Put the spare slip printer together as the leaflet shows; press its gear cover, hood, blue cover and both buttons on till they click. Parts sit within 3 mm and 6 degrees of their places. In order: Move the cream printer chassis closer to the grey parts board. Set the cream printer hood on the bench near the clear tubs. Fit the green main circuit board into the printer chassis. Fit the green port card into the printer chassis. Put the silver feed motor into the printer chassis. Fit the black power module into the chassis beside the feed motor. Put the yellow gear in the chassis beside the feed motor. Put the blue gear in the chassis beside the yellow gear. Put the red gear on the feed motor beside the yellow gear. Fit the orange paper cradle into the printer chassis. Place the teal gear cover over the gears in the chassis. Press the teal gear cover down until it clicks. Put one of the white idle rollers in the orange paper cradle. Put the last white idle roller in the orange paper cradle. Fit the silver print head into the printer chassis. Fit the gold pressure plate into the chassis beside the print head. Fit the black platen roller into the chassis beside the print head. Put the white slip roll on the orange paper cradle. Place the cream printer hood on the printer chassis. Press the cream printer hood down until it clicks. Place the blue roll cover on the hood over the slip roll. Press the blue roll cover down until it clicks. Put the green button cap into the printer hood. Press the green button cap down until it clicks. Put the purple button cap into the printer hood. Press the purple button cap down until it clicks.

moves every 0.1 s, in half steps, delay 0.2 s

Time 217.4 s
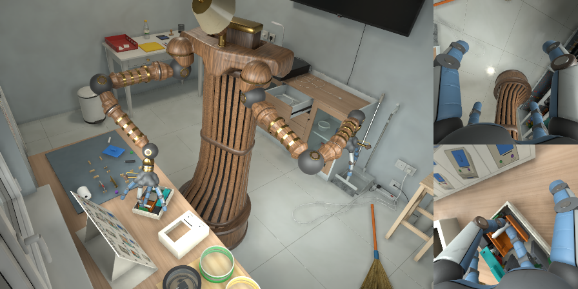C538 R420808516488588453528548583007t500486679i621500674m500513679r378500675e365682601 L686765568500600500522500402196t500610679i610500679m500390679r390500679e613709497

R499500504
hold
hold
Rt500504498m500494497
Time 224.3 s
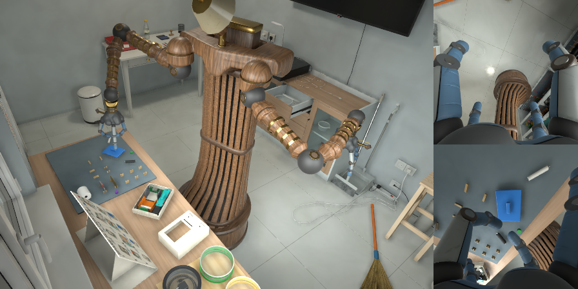C538 R356785628492599489594511532022t500478663i646500658m500519663r355500659e366656720 L686765569500600500522500402196t500610679i610500679m500390679r390500679e613709497

R459520571501516492500m500501500r497500497
R462526569501516494500r497500497
R462536567501516494500m500501501r496500496e512508518
R465544562501514494500e503510507
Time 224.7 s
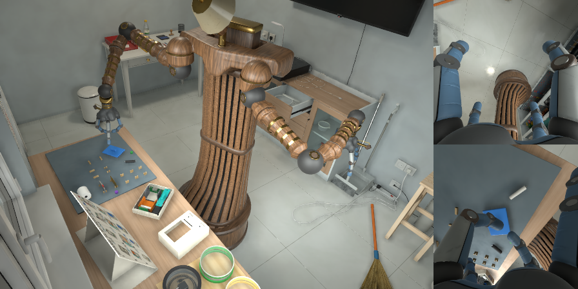C538 R347789644497600491598505521019t500480663i646500658m500519662r357500660e373656729 L686765568500600500522500402196t500610679i610500679m500390679r390500679e613709497

R470554550501512496500e499530508
R480558538500510498500
R488554525
R494546513502502500500
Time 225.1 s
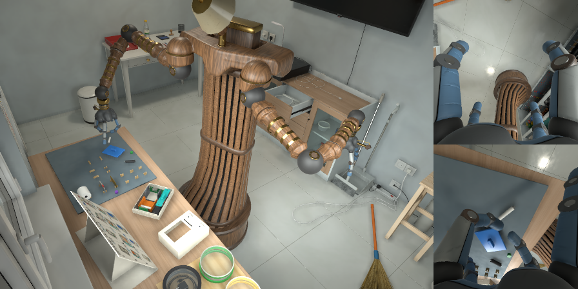C538 R340800656501600492599500510020t500480663i645500659m500520663r358500661e375661733 L686765568500600500522500402196t500610679i610500679m500390679r390500679e612709497

R499532504
R500518500
R502506500
R502500502
